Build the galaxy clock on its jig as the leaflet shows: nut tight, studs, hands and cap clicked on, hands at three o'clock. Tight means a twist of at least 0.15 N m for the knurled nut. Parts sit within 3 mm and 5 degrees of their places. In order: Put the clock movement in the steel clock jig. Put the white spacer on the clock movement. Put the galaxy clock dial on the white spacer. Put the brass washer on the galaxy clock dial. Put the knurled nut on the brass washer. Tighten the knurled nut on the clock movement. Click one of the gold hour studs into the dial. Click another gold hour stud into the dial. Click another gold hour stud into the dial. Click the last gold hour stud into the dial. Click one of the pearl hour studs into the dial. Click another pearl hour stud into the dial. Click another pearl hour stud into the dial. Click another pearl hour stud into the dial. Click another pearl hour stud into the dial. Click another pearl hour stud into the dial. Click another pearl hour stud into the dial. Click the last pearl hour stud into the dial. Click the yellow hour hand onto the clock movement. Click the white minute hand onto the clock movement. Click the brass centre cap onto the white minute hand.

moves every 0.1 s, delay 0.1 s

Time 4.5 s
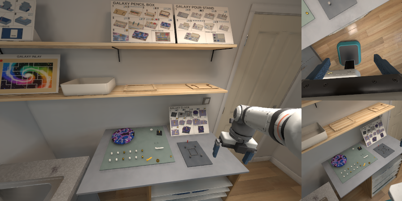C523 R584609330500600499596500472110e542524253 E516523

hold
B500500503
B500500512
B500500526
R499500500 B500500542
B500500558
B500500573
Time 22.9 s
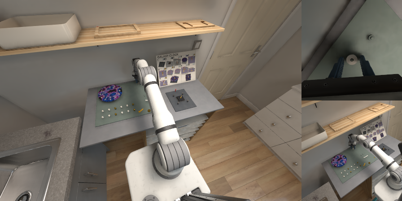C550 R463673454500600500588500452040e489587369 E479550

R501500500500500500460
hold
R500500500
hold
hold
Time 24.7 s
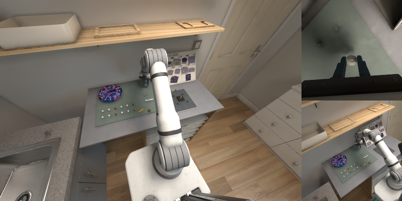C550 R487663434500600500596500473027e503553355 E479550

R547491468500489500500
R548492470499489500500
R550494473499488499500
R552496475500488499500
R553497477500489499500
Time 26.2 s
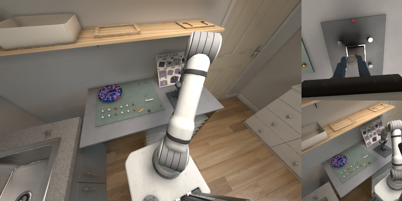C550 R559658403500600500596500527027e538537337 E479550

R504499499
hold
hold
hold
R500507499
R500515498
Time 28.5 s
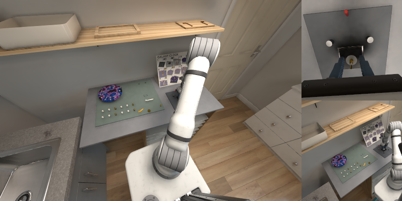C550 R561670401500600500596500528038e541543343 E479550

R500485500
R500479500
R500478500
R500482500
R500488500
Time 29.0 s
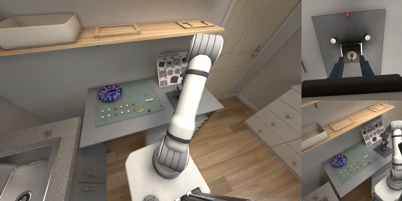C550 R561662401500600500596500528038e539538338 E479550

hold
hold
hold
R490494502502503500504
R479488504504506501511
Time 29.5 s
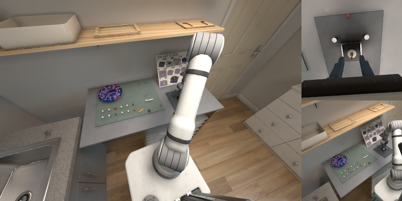C550 R560660402500600501596500527038e538537337 E479550

R464480506506509502500
R454477506508512503513
R448476505509514504500
R445478502509515504507
R445481500509515505500
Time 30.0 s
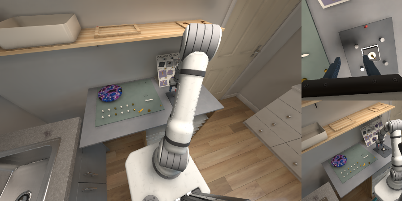C550 R537649404497599515600502506063e527529328 E479550

R445485499510515506507
R446488496510515507500
R446492495510515508508
R447496494510515508500
R448499493511514508507
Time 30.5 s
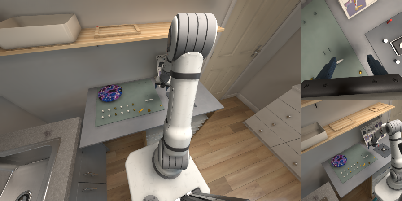C550 R510644402493594533597514480078e516523317 E479550

R449502493511514509500
R450503493511513511507
R453505493509511511500
R457505494509509510500
R455505494509508511507
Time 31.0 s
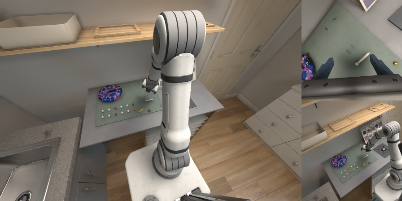C550 R486646399487585551587535464092e508522315 E479550

R450505494510508513500
R447505494510508515507
R448505494510508515500
R448504494510507516504
R448504494509506516500
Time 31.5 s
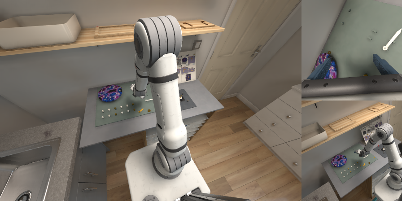C550 R458649395476568569567563461110e495525318 E479550

R449502494509505517500
R449501494509506517500
R450500493509506517500
R450499493509506516500
R452497493508507516500
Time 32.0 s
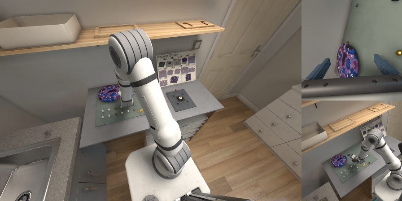C550 R435649392468550580544583466110e477533320 E479550

R454496491508508516500
R455495490508509516500
R456495488507509515500
R462495487506509513500
R471496488504507511500
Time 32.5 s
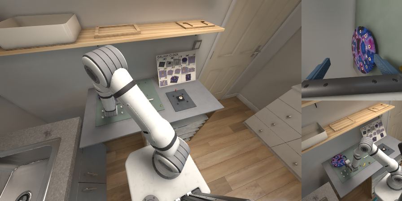C550 R413647387471531590515595472110e459542315 E479550

R482501493502505507500
R492509501501502503500
R497515505
R498516506
R499512504
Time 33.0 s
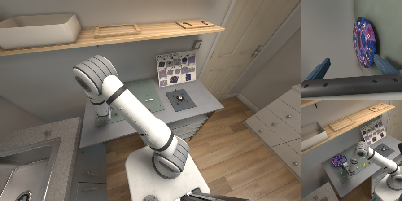C550 R407651387473528592508596474110e452549316 E479550

hold
hold
hold
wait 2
R499505505
R498510511
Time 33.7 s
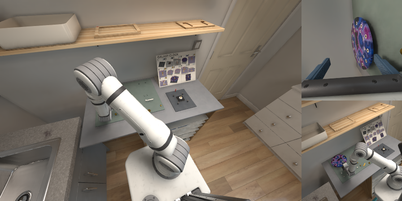C550 R407653388473528592508596474110e451550317 E479550

R497512515
R497509515
R497506514
R496505514
R496504514
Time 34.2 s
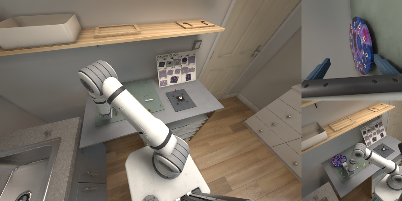C550 R406658395473528592508596473110e450555323 E479550

R497503512
R498502507
hold
R500500501
R500499500500500500460
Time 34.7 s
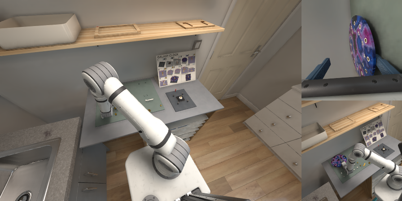C550 R404659399473528592508596473110e450557325 E479550

R500499500500500500460
R500500500500500500460
R500500500500500500460
R500500500500500500460
R500499500500500500460
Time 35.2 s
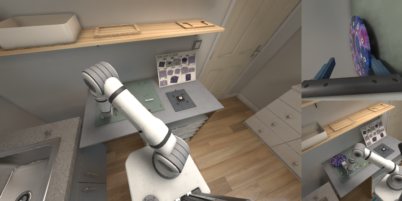C550 R404659399473528592508596473076e450557325 E479550

R500499500500500500460
R501500500500500500460
R500500500500500500460
R500500500500500500460
R500499500500500500465
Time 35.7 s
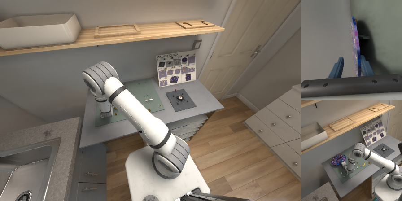C550 R404659399473528592508596473026e450557325 E479550

hold
hold
hold
hold
hold
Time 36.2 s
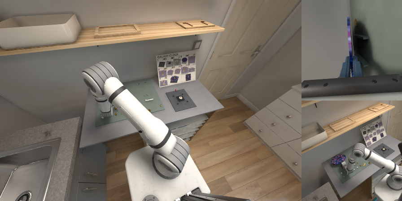C550 R404659399473528592508596473006e450557324 E479550

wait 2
R500491499502500501500
R502481499504500502500
R510474499506498502500
R521473499506496502500
R536481501505494501500
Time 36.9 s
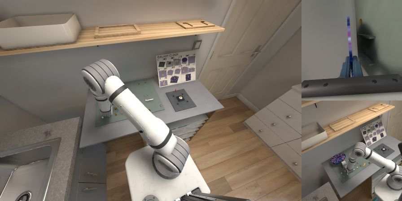C550 R408650399469522593507598479006e455551324 E479550

R547491501503492501500
R553498501502491501500
R553499501502491501500
R553499501502491501500
R553499501502491501500
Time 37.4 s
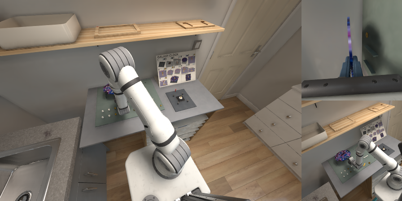C550 R434648399455518587508598484006e472546334 E479550

R554499501502492500500
R554499500502492500500
R554499499502491501500
R554499499501491501500
R554500499501491501500
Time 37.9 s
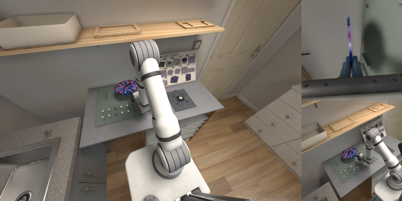C550 R458648399442516580509599487006e498546347 E479550

R553500499501491500500
R554500499501492501500
R554499499501492501500
R554500497501491501500
R554500498501491500500
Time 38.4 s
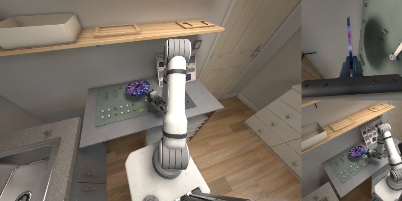C550 R488648398429515569510599489006e529547350 E479550

R554500498501492500500
R553500498501492500500
R553501497501492501500
R554501498501491501500
R554501498500491500500
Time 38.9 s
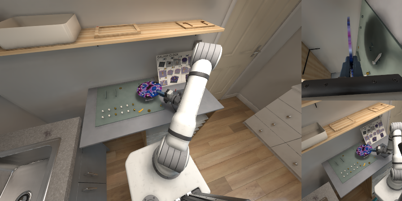C550 R513648397420514558511599492006e554550344 E479550

R553500498500492500500
R553500498501492501500
R553501498501492501500
R554501499500492501500
R553501499500492500500
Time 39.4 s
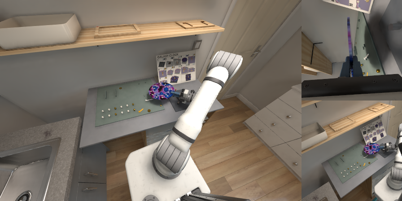C550 R540649396412513545512599494006e570557339 E479550

R553501499500492500500
R553502500501492501500
R553502501501492501500
R552502501500492501500
R547503501500493500500
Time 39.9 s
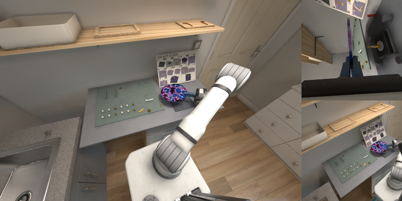C550 R568650396406513531513599496006e583570338 E479550

R538505501501495500500
R523510502501497501500
R510513502
R502510502
hold
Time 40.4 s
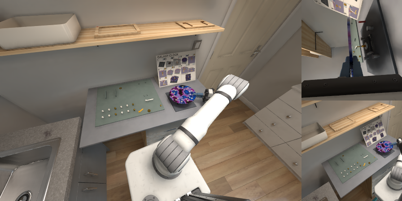C550 R582655396404513524513599497006e589582338 E479550

R499500500
hold
hold
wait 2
R499504502500499501500
R498509503
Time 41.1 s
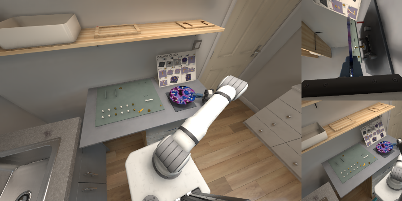C550 R582656396404513524513599497006e589582339 E479550

R498513503
R499513501
R500512500
R500510500
R500508500
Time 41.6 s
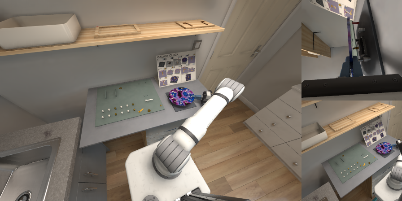C550 R582662397404513524512599497006e590588340 E479550

R500507500
R500505500
hold
hold
hold
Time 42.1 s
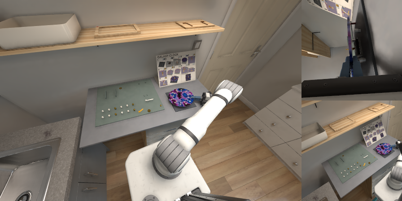C550 R582664397404512524512599497006e591590341 E479550

R499500500500500499540
R499500500500500499540
R499500500500500500540
R500500500500500500540
R500499500500499500540
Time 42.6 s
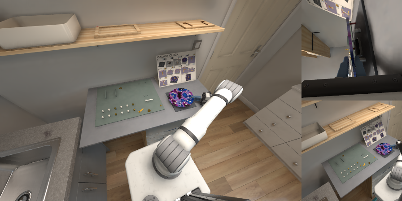C550 R581664397404512524512599497024e590590341 E479550

R500499500500500499532
hold
R500500500500500500500
hold
hold
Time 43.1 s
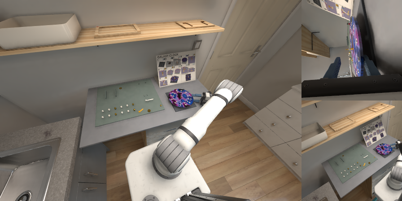C550 R581664397404513523513599497056e590589341 E479550

R504499499
R510498497
R518497495
R523496494
R522492494
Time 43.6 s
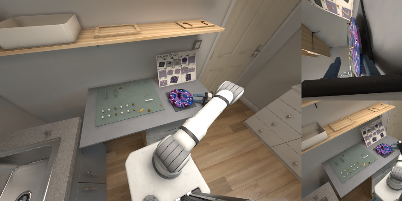C550 R588663396404513523513599497056e593592339 E479550

R516484496
R509479498
R503480499
R501487499
R500493500
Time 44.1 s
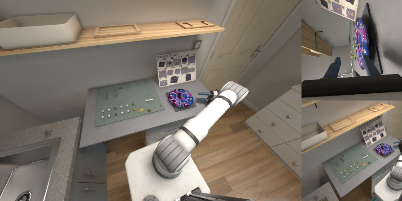C550 R592655394404513523513599497056e593588336 E479550

hold
hold
hold
R491498508503502500500
R481495517506504501497
R468491527509507501500
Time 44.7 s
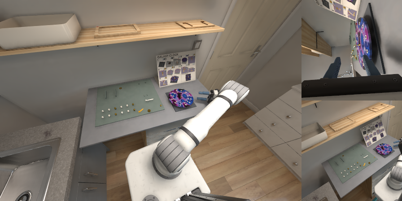C550 R589654398404511526512599501056e592586338 E479550

R460489534512510501500
R456488536513512499500
R454488536512512498500
R453488534510513497500
R452490533509513496496
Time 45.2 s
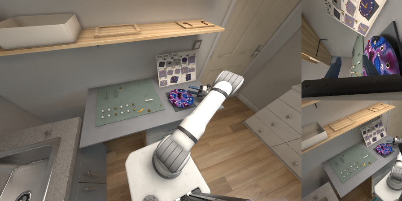C550 R569649413410506544515597517053e579573344 E479550

R451492530507513495500
R449494528506513493500
R448496525505513491500
R447497521504513490497
R446500517502512488500
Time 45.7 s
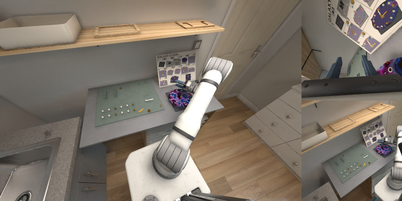C550 R543646428423509564531592523046e561560349 E479550

R445503514500511486500
R445506510499510483500
R446508505497508482496
R449510501496506482500
R451511500496505481500
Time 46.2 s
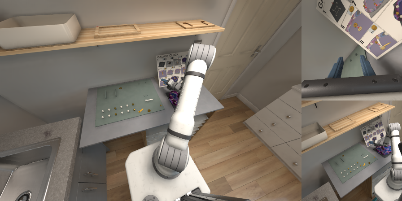C550 R516648433441529575558580515042e537547349 E479550

R453511500495504481500
R453510499494502481497
R453510499494500481500
R453510501494499481500
R452510504493498481500
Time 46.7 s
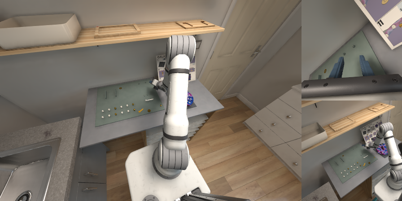C550 R492654432457553573582557506039e515541345 E479550

R450509506493497482497
R447508509492497483500
R446508511492496484500
R445506512491495485500
R446506512490495486500
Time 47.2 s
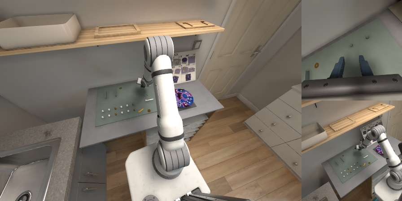C550 R465659436473573563595531506036e496544345 E479550

R447506511490495487500
R447508509489494488500
R447510508487493489500
R448511507486493489500
R451513504485492490500
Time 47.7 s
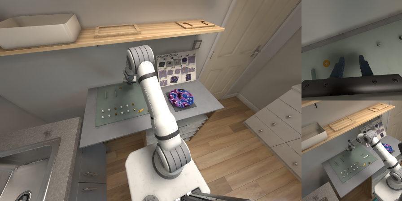C550 R438663442485588544599511512036e479557350 E479550

R456514501485492491500
R464514497484492492500
R471515494484492493500
R480513493487493495500
R489510494490494496500
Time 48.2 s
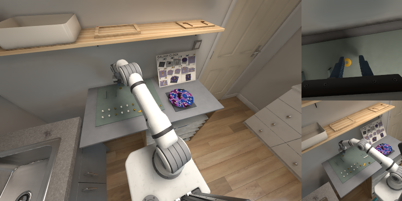C550 R418671440496599515597500526036e467581357 E479550

R495504496
R499502498498499500500
hold
R501499500
hold
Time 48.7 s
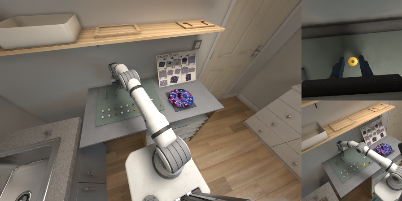C550 R417672439497599510596500528036e466586358 E479550

hold
R501502498
R502505497
R502507498
R501507499
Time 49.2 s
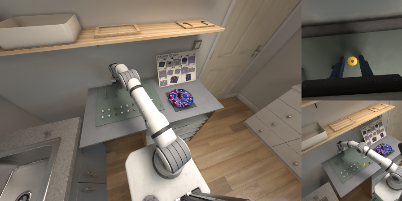C550 R417674439497599510596500528036e466585358 E479550

hold
R500502499
R500502500500500500464
hold
hold
hold
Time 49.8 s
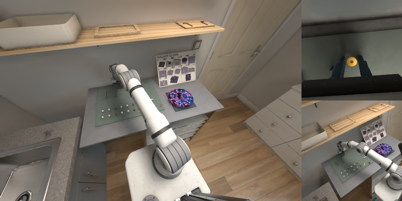C550 R417675439497599510596500528024e466586359 E479550

hold
hold
hold
hold
R501494499
R505487498
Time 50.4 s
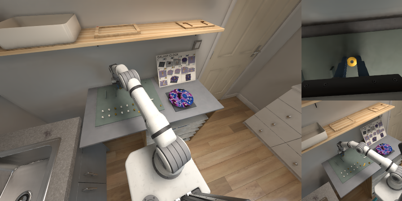C550 R417674438497599510596500528023e466585358 E479550

R517484496
R532487492
R544489490
R551490488
R554490486499500499500
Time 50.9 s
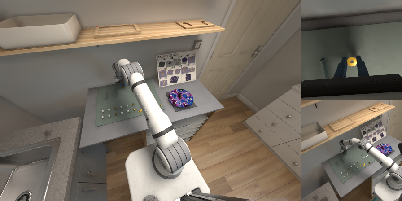C550 R431668435496599511596501528023e476568355 E479550

R555490486
R555490487
R555490487
R555490486
R556491486
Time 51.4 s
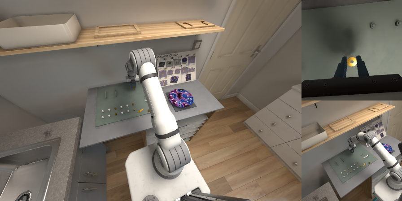C550 R459663428497599510596500528023e490552350 E479550

R556492486
R555493487
R555494486
R556494486
R556495486
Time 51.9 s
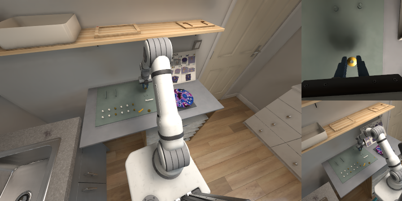C550 R487660421496599510596501528023e505542345 E479550

R556496487
R555497486
R556497486
R556497486
R556498486500500499500
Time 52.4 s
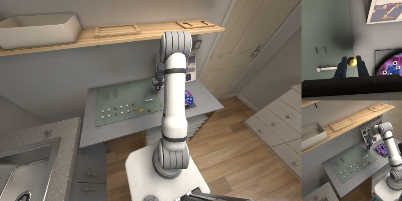C550 R516658414496599510596501528023e519536340 E479550

R556499486
R556500486
R555500487
R553499487
R547499488
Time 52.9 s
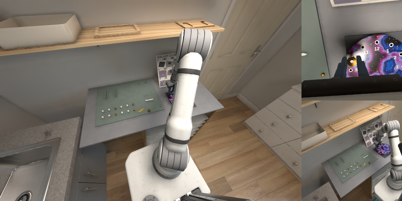C550 R546658407496599510596501529023e532535336 E479550

R540499490
R530500493
R521500495
R511500497
hold
